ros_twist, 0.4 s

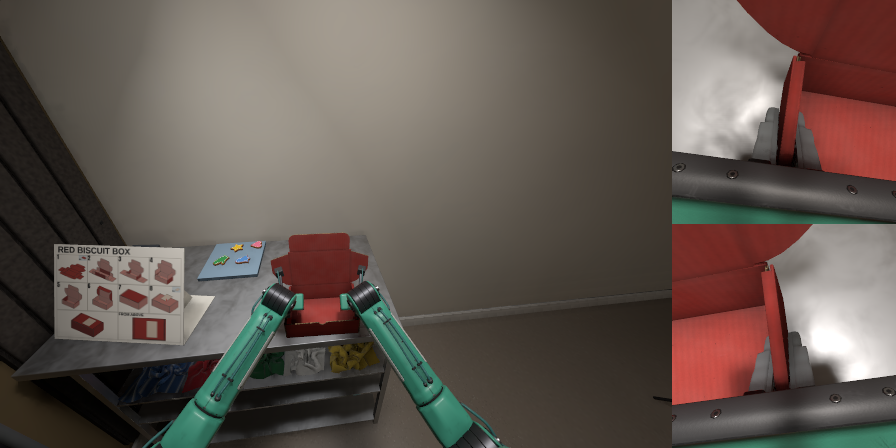R 664 -130 886, 58 -1 -82, -2 -100 0, 10. L 680 95 889, 58 -1 -81, -3 -100 0, 12. Base. Camera 139 -10 1545, 85 -9 -52, -11 -99 0

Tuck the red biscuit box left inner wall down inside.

right_twist: {linear: {x: -0.001, y: 0.000, z: 0.001}, angular: {x: 0.00, y: 0.00, z: 0.00}}
right_gripper: {position: 0.008}
left_twist: {linear: {x: 0.002, y: 0.000, z: -0.013}, angular: {x: 0.01, y: 0.00, z: -0.01}}
left_gripper: {position: 0.009}
cmd_vel: {linear: {x: 0.000, y: 0.000}, angular: {z: 0.000}}
